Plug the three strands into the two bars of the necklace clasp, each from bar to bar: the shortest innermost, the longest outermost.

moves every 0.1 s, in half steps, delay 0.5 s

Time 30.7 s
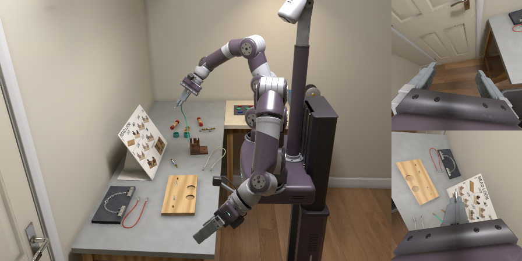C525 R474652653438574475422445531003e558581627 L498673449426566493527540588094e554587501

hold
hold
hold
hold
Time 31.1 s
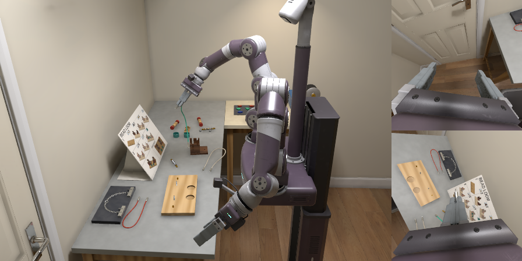C525 R474652652438574475422445531003e558581627 L498673449426566493527540588094e554587500

hold
hold
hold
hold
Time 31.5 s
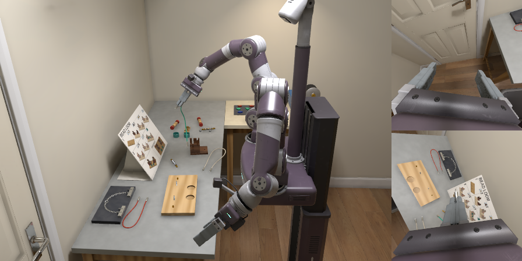C525 R474652652438574475422445531003e558581627 L498673448426566493527540588094e554587500

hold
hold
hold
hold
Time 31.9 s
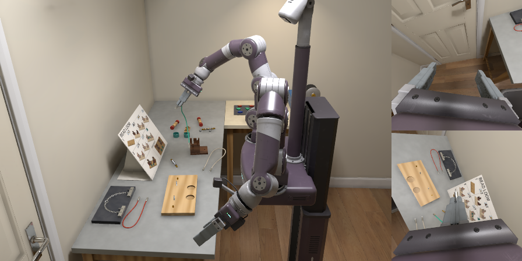C525 R474652652438574475422445531003e558581627 L498673449426566493527540588094e554587500

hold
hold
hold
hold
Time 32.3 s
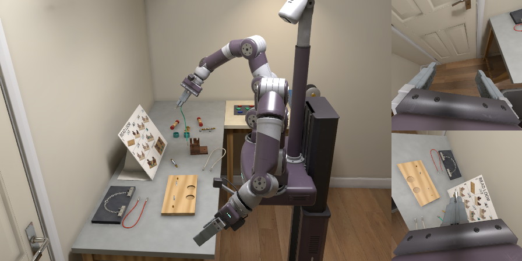C525 R474652652438574475422445531003e558581627 L498673449426566493527540588094e554587500

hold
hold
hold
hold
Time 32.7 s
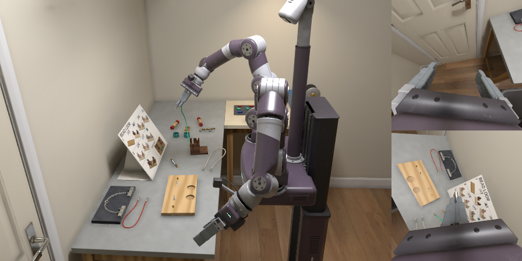C525 R474652652438574475422445531003e558581627 L498673449426566493527540588094e554587500

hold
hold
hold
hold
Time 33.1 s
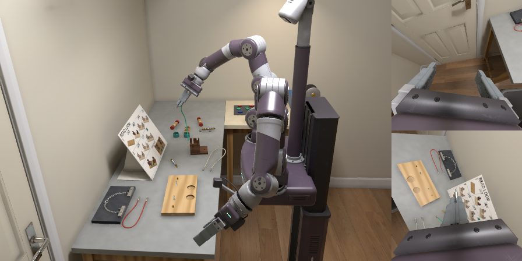C525 R474652652438574475422445531003e558581627 L498673449426566493527540588094e554587500

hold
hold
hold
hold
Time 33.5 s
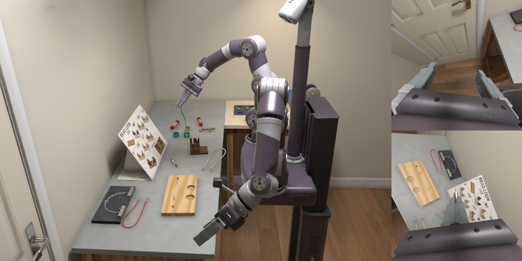C525 R474652652438574475422445531003e558581627 L498673449426566493527540588094e554587500

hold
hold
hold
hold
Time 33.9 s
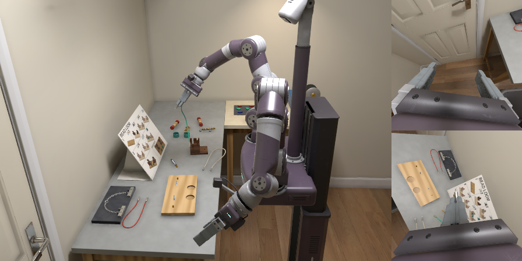C525 R474652652438574475422445531003e558581627 L498673449426566493527540588094e554587500

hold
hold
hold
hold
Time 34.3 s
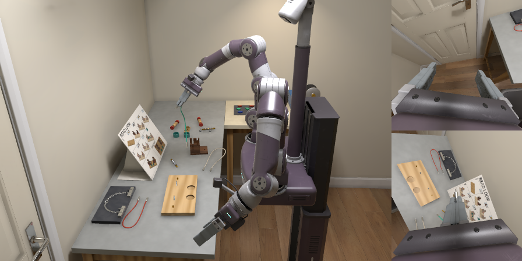C525 R474652652438574475422445531003e558581627 L498673449426566493527540588094e554587500

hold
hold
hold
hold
